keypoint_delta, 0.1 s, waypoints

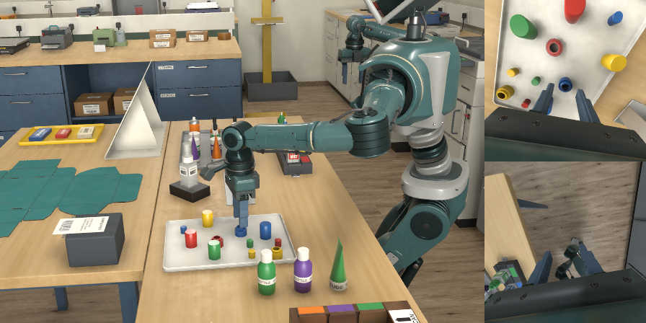R 409 459 2023, 0 100 0, 99 0 15, 52. L -19 599 1176, 0 100 0, -26 0 97, 43. Base. Camera 650, -1 36 93, 100 2 0

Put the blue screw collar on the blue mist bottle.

R499500499501501502501500501 L500532502500500500500500500 B500500500
